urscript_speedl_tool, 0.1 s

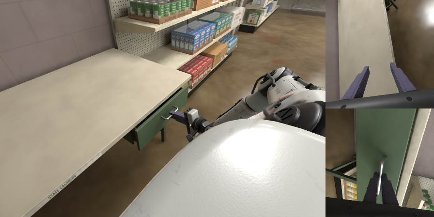R 52 594 614, -63 32 71, -23 -95 22, 11. L -408 314 -25, -24 73 64, 63 62 -47, 60. Base. Head -52 42. Camera 1332, 0 67 74, 100 0 0

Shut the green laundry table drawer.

speedl(in_tool([0.005, 0.008, 0.023, 0.00, 0.00, 0.00]), a=5) # right
rq_move(255) # right
speedl(in_tool([0.000, 0.000, 0.000, 0.00, 0.00, 0.00]), a=5) # left
rq_move(136) # left
set_base([0.000, 0.000, 0.00])
set_head([0.00, 0.00])
